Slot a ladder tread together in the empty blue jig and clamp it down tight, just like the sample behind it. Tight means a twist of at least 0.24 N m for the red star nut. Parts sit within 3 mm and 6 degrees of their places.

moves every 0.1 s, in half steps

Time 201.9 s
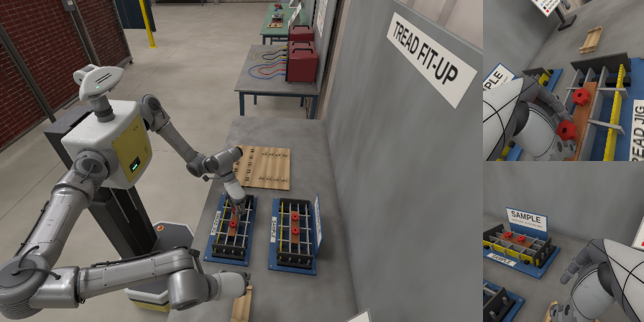C541 R490704337503587550600500494021t514525634i517577636m507547580r489543571e377640305 L488727420500600500440500580024t515471634i526431636m507431635r489454560e435728498

Lt501478494
Lt501478494
Lt501478494
L499500502500504500500t501478493e510496506
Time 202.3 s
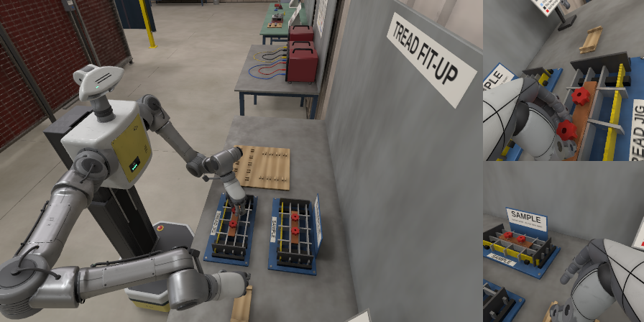C541 R490704337503587550600500494021t514525634i517577636m507547580r489543571e378640305 L488727420500600500440500580024t515471634i526431636m507431635r489454560e435728498

L498500500500540500500t501478493e551472545
L498502500500584500500t501478493e587442575
L499500504500604502500t501478494m500507498e592426561
L499500504499608502500t501478494e588414539
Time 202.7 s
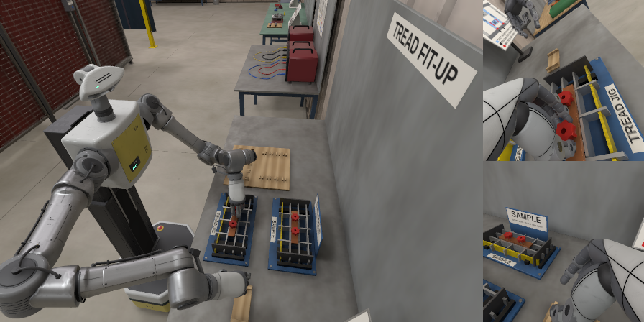C541 R490704337503587550600500494021t514525634i517577636m507547580r489543571e378640305 L487727420501600501495499600024t515471634i526432635m506431635r489454560e450718509

L500500502499608502500t501478494e577412511
L501500504499608502500t501478494
L500500502499610502500t501478493e554416453
L500500500499610502500t501478493e558394446
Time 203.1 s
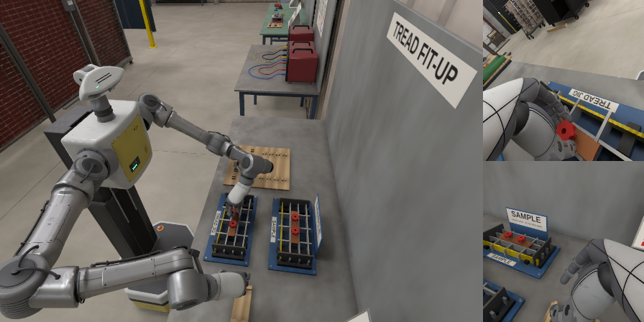C541 R490705337503587550600500494021t514525634i517577636m507547580r489543571e377640305 L487727420501600500570499572024t515471634i526432635m506431635r489454560e464701506

L500500502500610502500t501478493e554380435
L500500502500604500500t501478493e540382424
L500498500500566500500t501479493e526406448
L500498502500526500500t501478493e519432479
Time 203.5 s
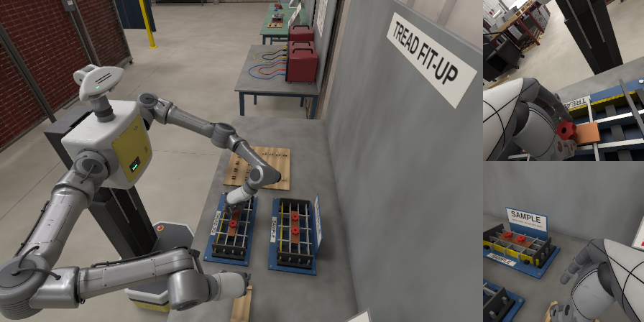C541 R490705337503587550600500494021t514525634i517577636m507547580r489543571e377640305 L488727420500600500598500520023t515470634i526431635m506431635r489454560e473678495

Lt500479493e517444494
Lt500479494e514448497
Lt500479494e511450495
Lt500479494m500508497e510448491
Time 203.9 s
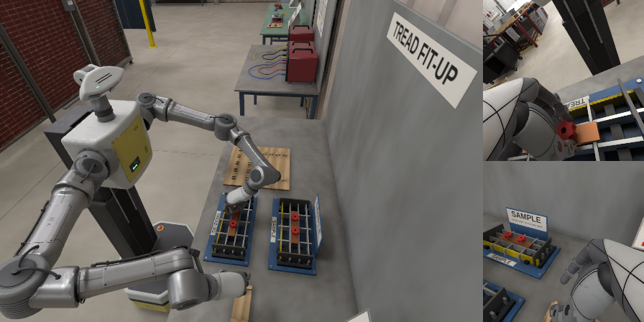C541 R490704337503587550600500494021t514525634i517577636m507547580r489543571e377640305 L488727420500600500598500519024t515470634i526431636m506430635r489454560e476666495

Lt500479494e508448490
Lt500479494e505450486
Lt500479494e503450481
Lt500479494e501452479
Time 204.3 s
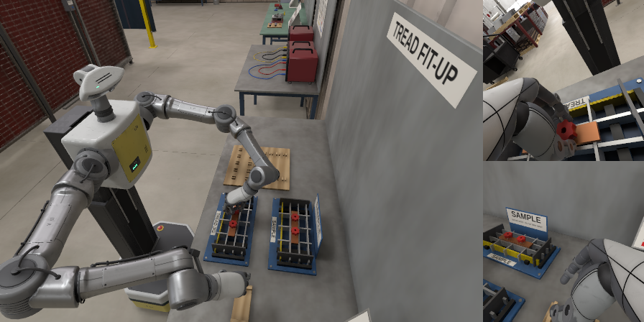C541 R490704337503587550600500494021t514525634i517577636m507547580r489543571e377640305 L488727420500600500598500520023t515470634i526431636m507430635r489454560e477654494

Lt500483495i498510497m500506498e498454478
Lt500494498i499504499m500503499
L499498502500498500500t500501500i500499500m500499500
L499498502500496500500
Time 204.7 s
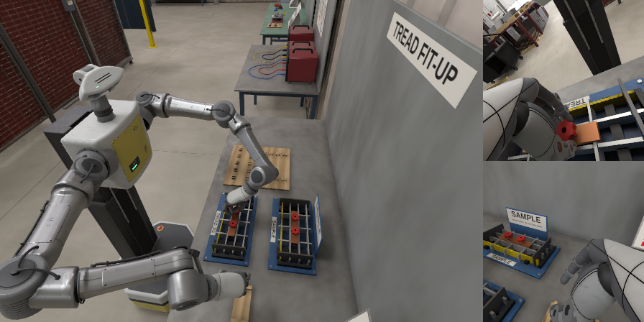C541 R490704337503587550600500494021t514525634i517577636m507547580r489543571e377640305 L488727420500600500598500521027t515472634i527429636m507429635r489454560e477648492

L499498502500496500500
L499498502500496500500t500501500i499500500m500499500
Re506502500 L499498502500492500500t500503500i500498500m500498500e500498502
Re506504500 L499498502500458498500t499505500i500493500m500494500r500501503e508488539
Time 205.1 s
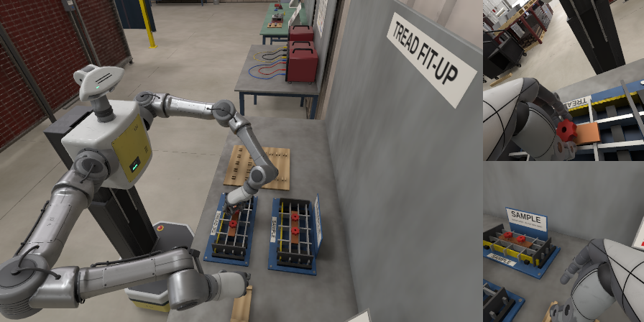C541 R490705337503587550600500494021t514525634i517577636m507547580r489543571e377640305 L488727420500600501596500528031t515473634i527427636m507427635r489454560e477647493

L499498504500416498500i499493499m500495500r500502506
L497498505498394500500t500501500i499496499m500497500r500503507
L495498505496390501500i499500500r500501506
L497496503498390499500r500500505
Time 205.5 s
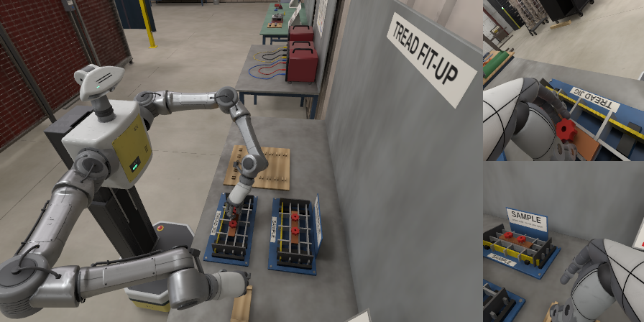C541 R490704337503587550600500494021t514525634i517577636m507547580r489543571e377640305 L488727420500600501550499587038t514476634i525422635m507423635r489456568e480641512

L496496501498390499500i500501500
L494496500496390499500r500500502
L493496498496392501500
L496496499498390500500e456378385
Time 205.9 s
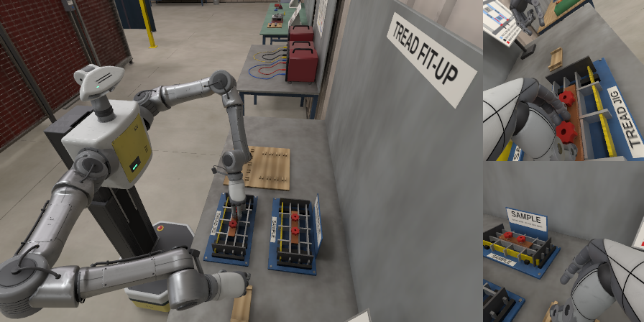C541 R490704337503587550600500494021t514525634i517577636m507547580r489543571e377640305 L487727419498600500471500596037t514476634i525423635m507423635r489456571e476619509

L498496500500390498500e450406379
L504498507501388496500e459448397
L502500508501390496500e473484418
L500500508503390495500e493522442
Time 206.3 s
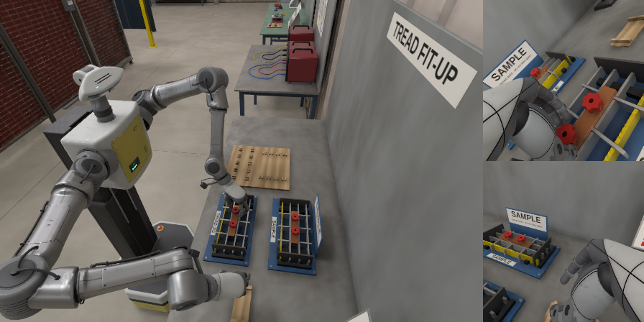C541 R490704337503587550600500494021t514525634i517577636m507547580r489543571e377640305 L488726419499600498410500544038t514476634i526423635m507422635r489456571e468606490

L496502507503390497500e508552459
L493502506504390499500e500550444
L495502503504394499500t500501500i500501500m500501500e486534427
L492500500504428499500i500504500m500505500
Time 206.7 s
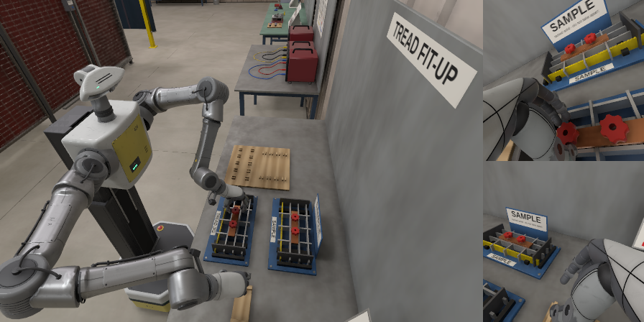C541 R490705337503587550600500494021t514525634i517577636m507547580r489543571e378640305 L488727420500600499405499469038t514477634i526423635m507423635r489456571e468614480

L492498500504468499500i500504500e498522478
L496498501i500504500m500505500e505520497
Li500504500m500505500e503512497
Li500504500m500505500
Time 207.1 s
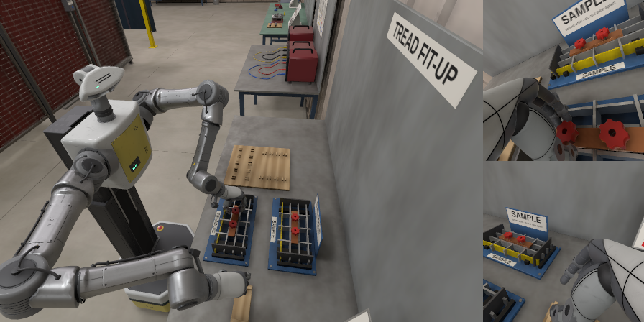C541 R490704337503587550600500494021t514525634i517577636m507547580r489543571e377640305 L488727420500600500408500462032t514477634i526429635m507430636r489456571e468617478

Li500504500m500505500
Li500504500m500501500
Lt500498500i500501500m500502499
Lt501491499i499503499m500505498r500500499
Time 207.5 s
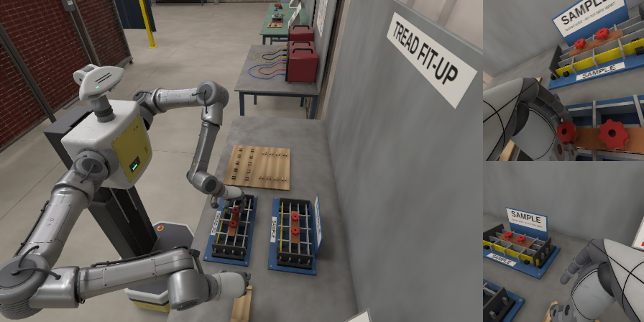C541 R490705337503587550600500494021t514525634i517577636m507547580r489543571e377640305 L488727420500600501407500462029t514476634i526431636m507431636r489456571e468617477

Lt501484497i499507498m500509497r500500497
Lt502480495i499510497m500511495r500500497
L496498501498504500500t501481495r500500497
L498498500498542500500t501480495i498511497m499513495r500500497
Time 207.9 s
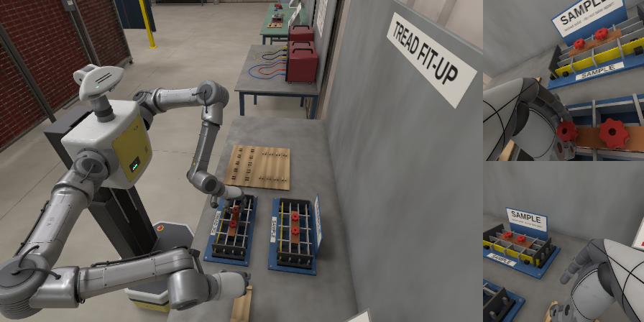C541 R490704337503587550600500494021t514525634i517577636m507547580r489543571e377640305 L488727420500600500406500466025t515472634i526432635m507432635r489456567e468617478

L498498500500586500500t501481495r500500497e517488558
L498498500500608500500t501480495r500500497
L496498501498612500500t501480495r500499497e526500594
L497498503498612500500t501480494r500499497
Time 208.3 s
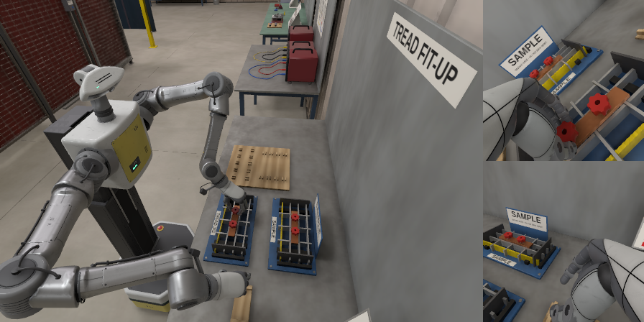C541 R490704337503587550600500494021t514525634i517577636m507547580r489543571e377640305 L488727420501600501410500543024t515473634i525432635m506433635r489456563e472615493

L497498503499612502500t501480494e520516594
L497498503499612502500t501480494r500499498
L497498503499612502500t501480494
L497498505499612502500t501480494r500499499
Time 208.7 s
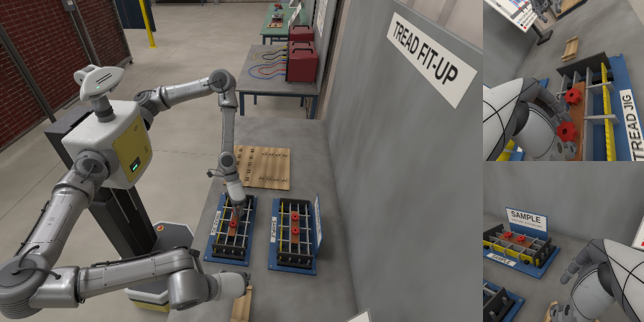C541 R490704337503587550600500494021t514525634i517577636m507547580r489543571e377640305 L488727420501600501471499596024t515472634i525432635m506433635r489454561e476618509

L497498505499612502500t501480494r500499499
L497498505499612502500t501480494e511542485
L499498504499610502500t501480494
L500498506500610502500t500480494
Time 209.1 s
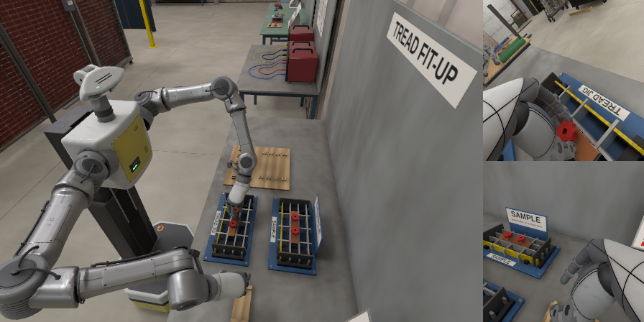C541 R490705337503587550600500494021t514525634i517577636m507547580r489543571e377640305 L488727420501600500551500586024t515472633i525432636m506433636r489454560e477625507

L500498506500612502500t500481495
L499498504500612502500t500481495i498512496
L501498504502606501500t500485496i499510497m500510496
L501498504502568500500t500494499i500504499m500504499e488544429
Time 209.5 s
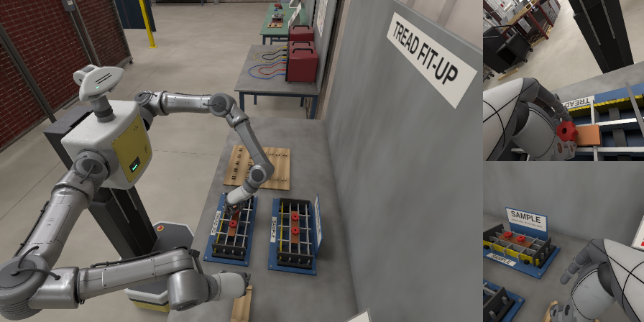C541 R490705337503587550600500494021t514525634i517577636m507547580r489543571e377640305 L487727420500600499597501525024t515472634i526431636m506432636r489454560e476635490

Lt500501500i500499500m500499500
L501498506502500500500
hold
L500500502500496498500t500501500i499500500m500500499
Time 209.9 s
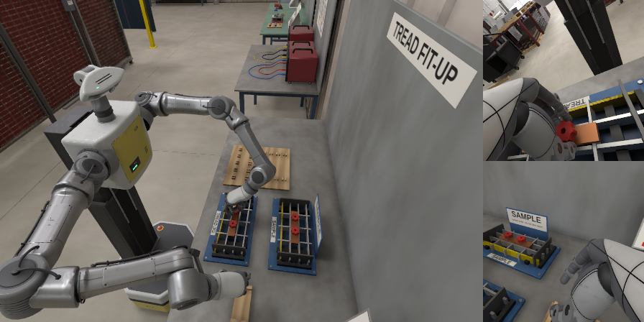C541 R490704337503587550600500494021t514525634i517577636m507547580r489543571e377640305 L488727420500600500598500522028t515473634i526429636m506429636r489454560e475637487

L500498500500490498500t500503500i500498500m500499499
L500498500500456500500t499505500i500493499m500495499r500501503
L499498502500416500500i500492499m501493499r500502506
L497498505500394500500t500501501i500495500m501495500r500503507
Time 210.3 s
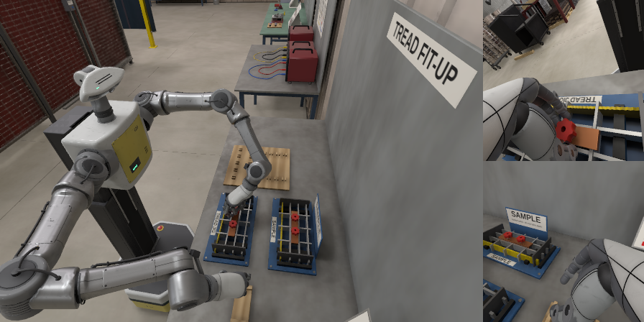C541 R490705337503586550600500494021t514525634i517577636m507547580r489543571e377640305 L488728420500600501580499559039t514478634i525422635m506423635r489455564e477634496

L497494503498388499500i500499500r500502507
L498494500496388499500t500498500i500501500
L498496500496390499500m500501500r500500503
L498496500498388499500i500501500
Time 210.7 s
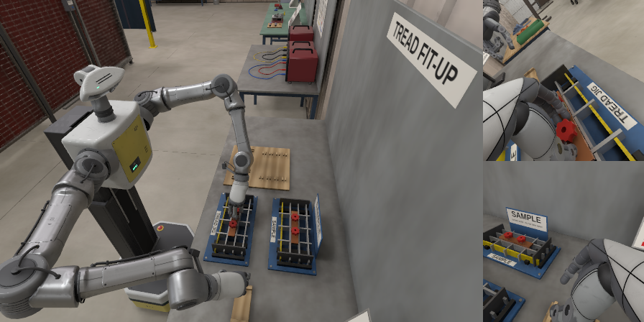C541 R490704337503587550600500494021t514525634i517577636m507547580r489543571e377640305 L488727420500600501512499599038t514476634i525422635m507422635r489457570e477624510

L498496500498388499500
L499496502498388499500r500500501
L499498502500390498500
L499498502500390498500
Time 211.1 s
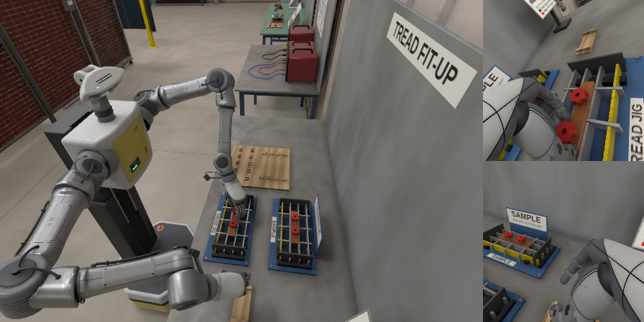C541 R490704337503587550600500494021t514525634i517577636m507547580r489543571e377640305 L488727420499600500435499576037t514476634i525423635m507423635r489457571e474615505

L499498502501390498500e486492419
L499498502501388498500
L497500505503390497500
L497500503503390497500e472506398
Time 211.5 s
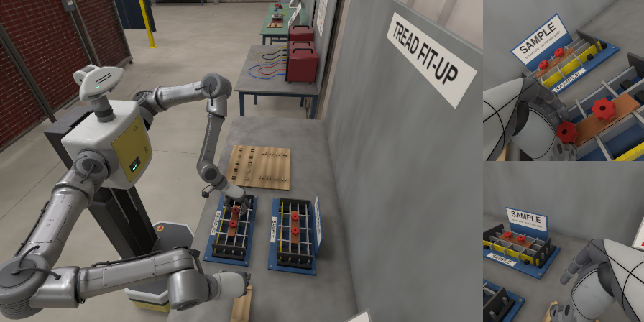C541 R490705337503587550600500494021t514525634i517577636m507547580r489543571e377640305 L488727420499600499400499505037t514476634i525423635m507423635r489457572e471614489

L494498501503394497500i500501500m500501500
L494498501503428497500t501496500i500504500m500505500e489526447
L495500503502466500500i500504500
Li500504500m500505500
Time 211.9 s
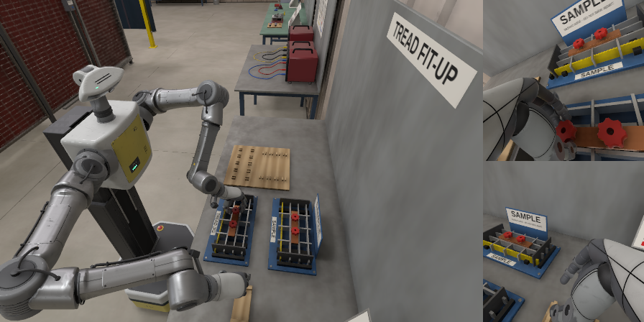C541 R490705337503587550600500494021t514525634i517577636m507547580r489543571e378640305 L488727420500600499408499462030t515473634i525427635m507427635r489457572e468617478

L499498504t500497500i500504500m500505500
Lt500501500i500504500m500505500
Li500505500m500505500
L498498500502504500500t500497500i500501500m500502499
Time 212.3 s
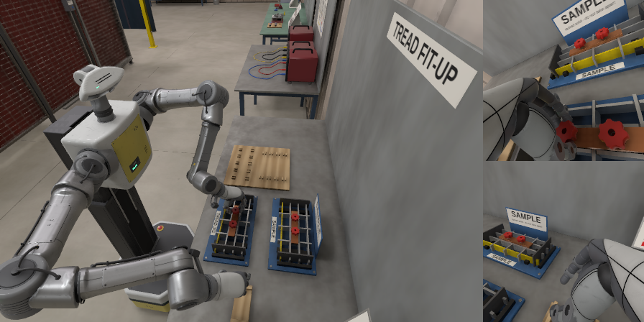C541 R490705337503587550600500494021t514525634i517577636m507547580r489543571e377640305 L488727420500600500407500462027t515474634i526430636m507431636r489457572e468617478

L498498500500542500500t501489498i499504499m500505498r500500498
L498498500500586500500t502481495i499508497m500509496r500500497e516486556
L497498505498606500500t502481495m500510496r500500497
L497498505498612500500t502479494i499509497m500511495r500500497e526500594
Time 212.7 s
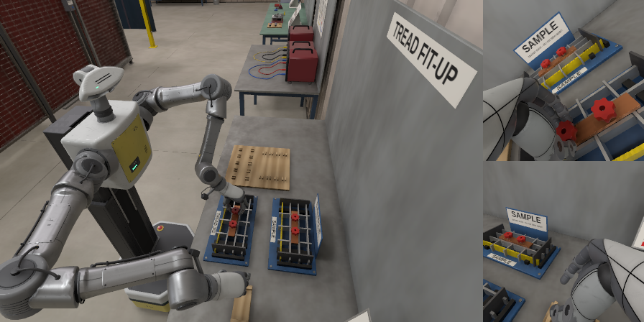C541 R490704337503587550600500494021t514525634i517577636m507547580r489543571e377640305 L488727420500600501403500522024t515471634i526431635m507431636r489457568e471615488

L499498502498612500500t501480494r500500497
L499496502498614500500t501480494r500500497e520516596
L499496502498612500500t501480494i498508498r500500497
L499496504499612502500t501480494r500499497
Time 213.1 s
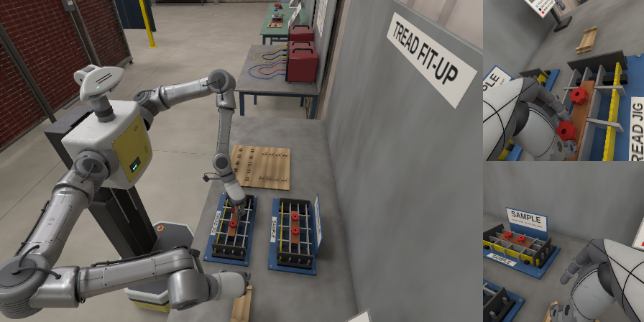C541 R490704337503587550600500494021t514525634i517577636m507547580r489543571e377640305 L488727420501600501451499587024t515471634i525432635m507431635r489457564e475617506

L499496504499612502500t501480494r500499497
L499496504499612502500t501480494
L499496504499612502500t501480494r500499498e510540483
L500498502499612502500t501480494i499509497
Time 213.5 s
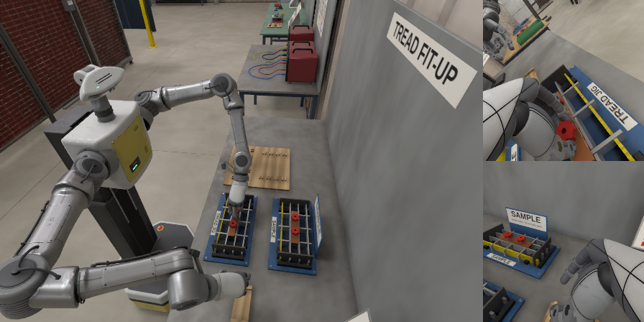C541 R490704337503587550600500494021t514525634i517577636m507547580r489543571e377640305 L487727420501600501532499595024t515471634i525431635m507431635r489455561e477622509

L501498504499614502500t501480494r500499499
L500496502500612502500t501480494r500498499
L499496502500612500500t501481494
L499496502500608500500t500485496i499507498m499509497e488562404
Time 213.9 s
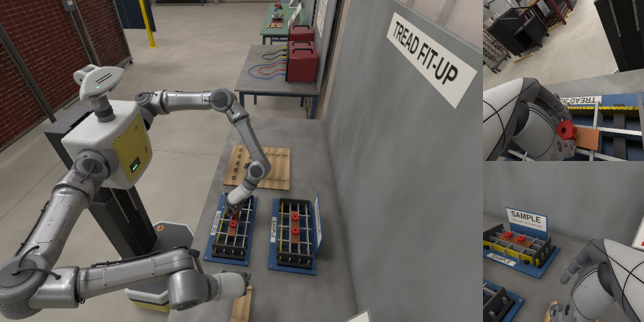C541 R490705337503587550600500494021t514525634i517577636m507547580r489543571e377640305 L488727420500600499592500540024t515470634i526431635m507431635r489453560e477632495

L499496502502568500500t500494499i499503499m500504499r500501500
Lt500501500i500499500m501500500
L499498502502502500500m500499500
Li500499500
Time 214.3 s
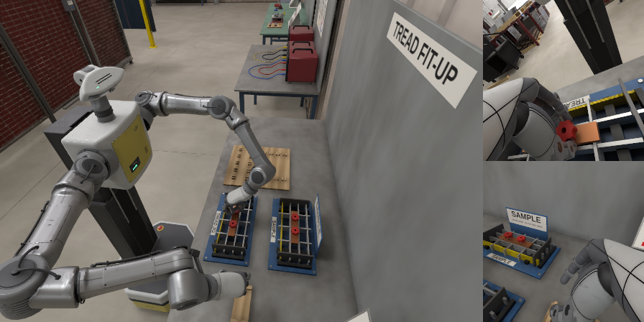C541 R490704337503587550600500494021t514525634i517577636m507547580r489543571e377640305 L488727420500600500598500521027t515472634i526429635m507429636r489454560e475637487

L499498502500496500500t500501500m500499500
L499498502500490500500t500502500i500498500m500498500
L499498502500456500500t499505500i500494500m500493499r500501503
L499498502500416500500t499504500i499493500m500494499r500501506
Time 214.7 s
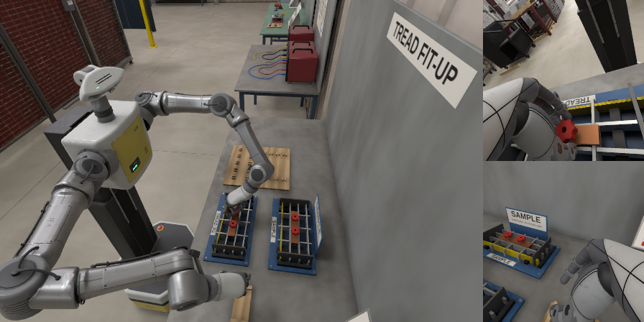C541 R490705337503586550600500494021t514525634i517577636m507547580r489543571e377640305 L488727420500600501590499543035t514475634i526425635m507424635r489455562e476636491

L497496505498394500500t500501500i500496500m500497500r500501507
L497496505498390499500r500501506
L497496503498390499500i500501500r500501505
L496496501498390499500
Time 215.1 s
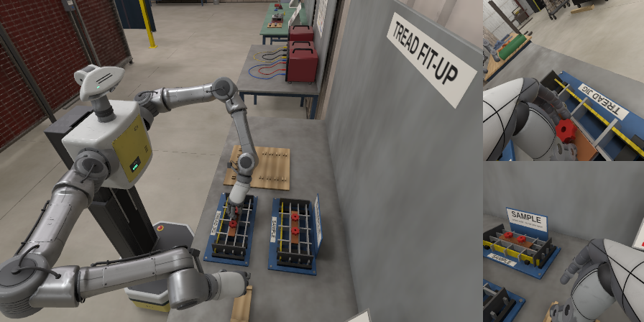C541 R490704337503587550600500494021t514525634i517577636m507547580r489543571e377640305 L488727420500600501531499595037t514475634i526423635m507423636r489456570e478627508

L498496500498390499500
L498496500498390499500
L497498503498390499500
L497498503498390499500
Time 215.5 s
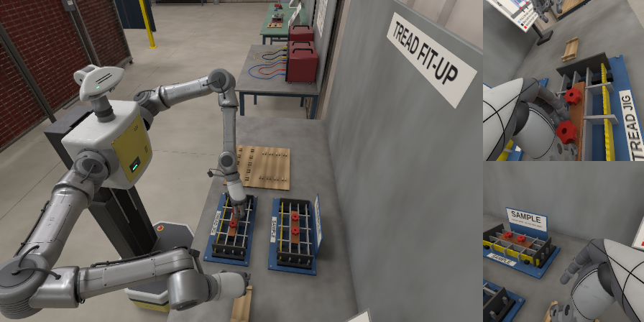C541 R490705337503587550600500494021t514525634i517577636m507547580r489543571e377640305 L488727420499600500452500588037t514475634i526423635m507423636r489456571e475617508

L497498503500390498500
L499498502501390498500e485490417
L497498503503390497500
L495500503503390497500
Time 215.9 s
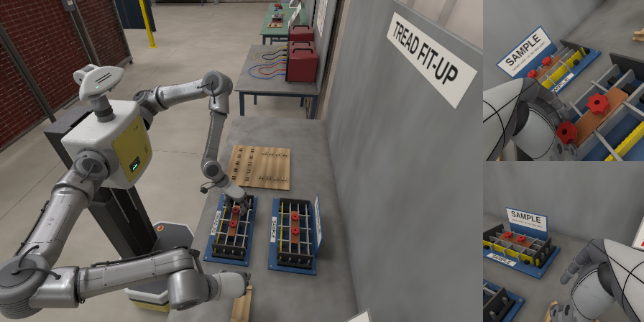C541 R490705337503587550600500494021t514525634i517577636m507547580r489543571e377640305 L488727420499600499403499525037t514475634i526423635m507423636r489456571e472614493

L497500503503390497500e472510398
L497498503503394497500i500501500m500502500
L494498501504428499500t501496500i500505500m500505500e489526447
L494498501504468499500m500506500
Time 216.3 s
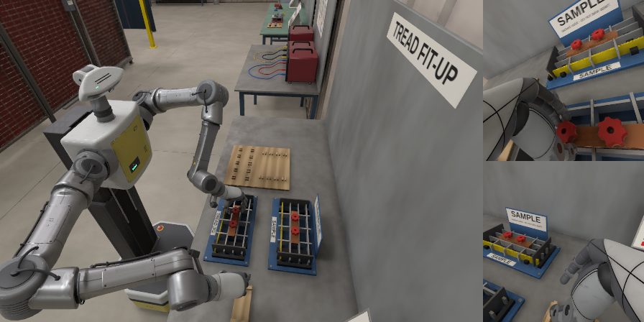C541 R490705337503587550600500494021t514525634i517577636m507547580r489543571e378640305 L488727420500600500407500464032t515473634i526426635m507426636r489456571e468616478

Li500505500m500506500
Lt500500501i500505500m500506500
L499500502500500500500t500501500i500505500m500506500
Lt500498500i500501500m500502499
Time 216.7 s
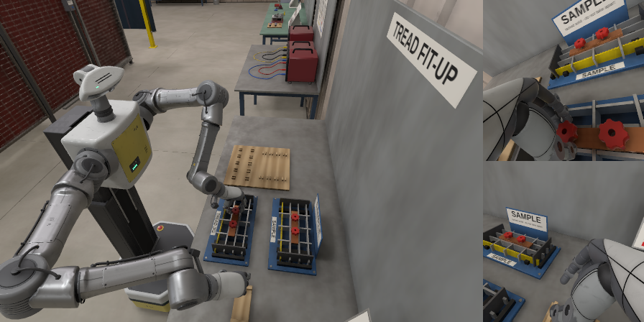C541 R490704337503587550600500494021t514525634i517577636m507547580r489543571e377640305 L488727420500600500408500462027t515474634i526431636m507431636r489456571e468617477

L496500501500504500500t501488497i499504498m500504497r500500499
L496498501500542500500t502480495i499507497m500508496r500500497
L499498502500586500500t502479494i498510497m500510496e517486558
L499498502498608500500t502480494m500511496r500500497
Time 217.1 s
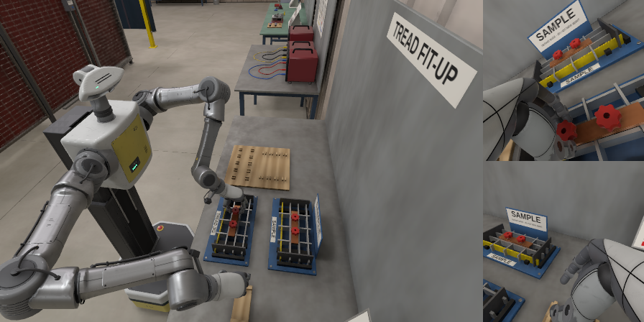C541 R490704337503587550600500494021t514525634i517577636m507547580r489543571e377640305 L488727420500600501400500502024t515471634i525431635m507431635r489456568e469616483

L499496502498610500500t502479494r500500497e526500594
L499496502498612500500t502480494r500500497
L499496502498612500500t501480494i499510497r500499497e520514596
L499498502498612500500t501479494r500499497
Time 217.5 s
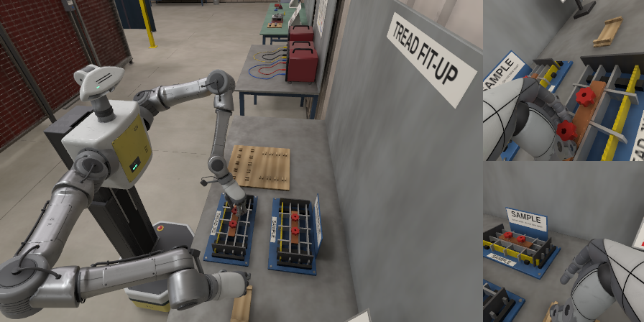C541 R490704337503587550600500494021t514525634i517577636m507547580r489543571e377640305 L488727420501600501434500575024t515471634i526431635m507432635r489456564e474616502

L499496502499614502500t501479494r500499497
L499496504499614502500t501479494i498509498r500499497
L499498504499614502500t501479494
L499498504499612502500t501479494r500499499e511544487
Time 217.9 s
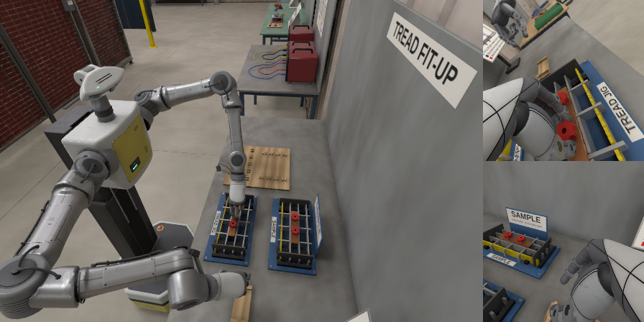C541 R490704337503587550600500494021t514525634i517577636m507547580r489543571e377640305 L488727420501600501512499599024t515471634i525431635m507431635r489455561e476621510

L499498502499612502500t501480494i499510497
L499498504500612502500t501479494
L499498504500610502500t501480494
L499498502500612502500t501480494
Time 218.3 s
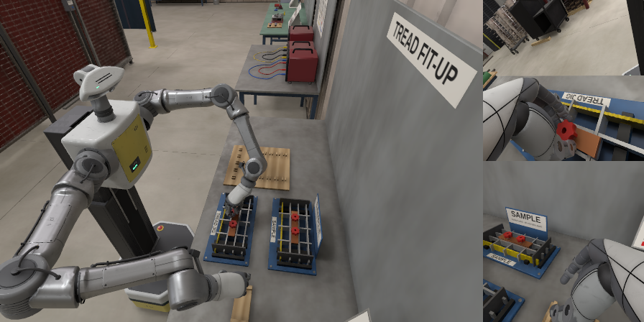C541 R490705337503587550600500494021t514525634i517577636m507547580r489543571e377640305 L488727420500600499581500558023t515470634i526431635m507431635r489454560e477630500

L499496502500608500500t501484496i498508498m499509497
L499496502502568500500t500494499i499503499m500503499e488544431
Lt500501500i500499500m501500500
L501498504m501499500
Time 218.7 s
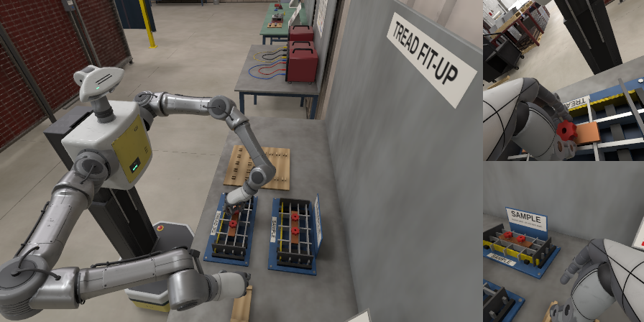C541 R490705337503587550600500494021t514525634i517577636m507547580r489543571e377640305 L488727420500600500598500521027t515472634i526429636m507430636r489454560e476637488

L501498504500498500500
L499498502500496500500t500501500i500499500m500500499
L499498502500490500500t500503500i500498500m500498500
L499500502500456500500t499506499i500493499m499493499r500501503
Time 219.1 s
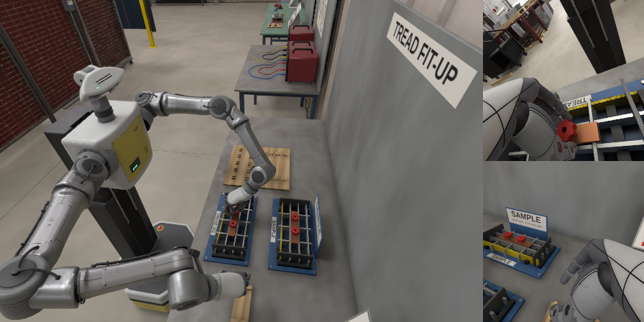C541 R490705337503587550600500494021t514525634i517577636m507547580r489543571e377640305 L488727420500600500596500529031t515474634i526427636m507427636r489454561e476637488

L499500502500416500500t499504500i499493499m499493499r500501506
L497496505500396500500t500501501i499496500m500496500r500502507
L497494505498392499500t500499500r500501506
L497496503498390499500t500499500i500501500m500501500r500501504
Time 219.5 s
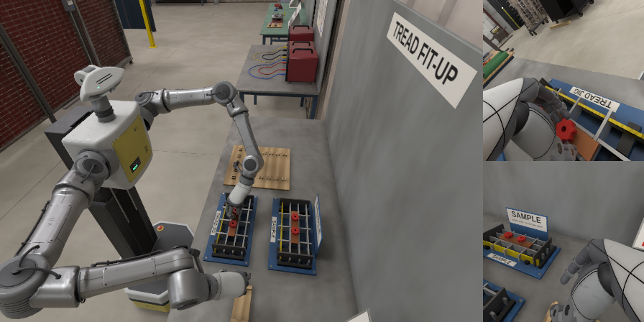C541 R490704337503587550600500494021t514525634i517577636m507547580r489543571e377640305 L488728420500600501550499587039t514476634i525422635m507422636r489456569e478630505

L496496501498390499500r500500503
L496496501498388499500i500501500
L498496500498390499500r500500501
L499498502498390499500
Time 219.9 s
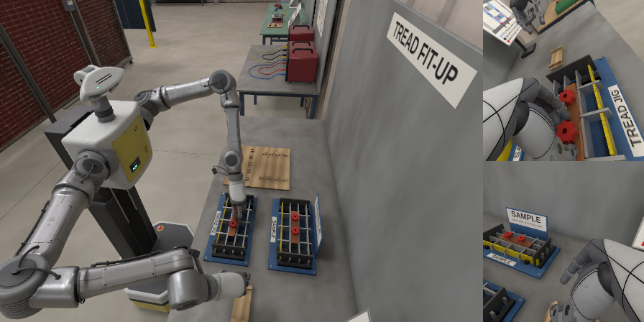C541 R490704337503587550600500494021t514525634i517577636m507547580r489543571e377640305 L488727420499600501471499596038t514476634i526423635m507422635r489456571e476619510

L497498503500390498500
L497498503500390498500e483474424
L499498502501390496500e489498426
L497498503503390497500
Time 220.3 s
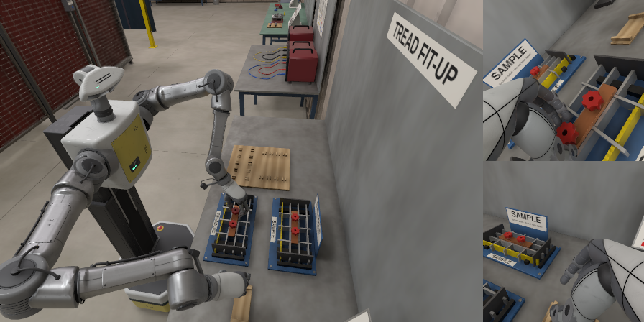C541 R490704337503587550600500494021t514525634i517577636m507547580r489543571e377640305 L488727420499600499410499544038t514476634i526423635m507422635r489456571e473614497

L495500505504390499500e474500399
L497500503503390497500
L494498501503394497500t500499500i500501500m500501500
L492498502503428497500t501495500i500505500m500505500
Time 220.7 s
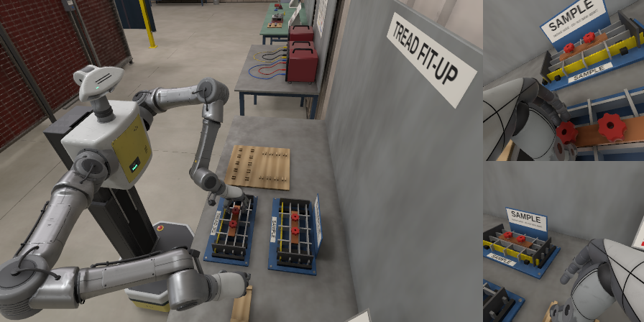C541 R490705337503587550600500494021t514525634i517577636m507547580r489543571e377640305 L488727420499600499403499476037t514476634i526423635m507423635r489456571e468615480

L494498501503468497500
L499498502502490500500t501496500i500505500m500505500
Lt500501500i500505500m500505500
Li500505500m500505500
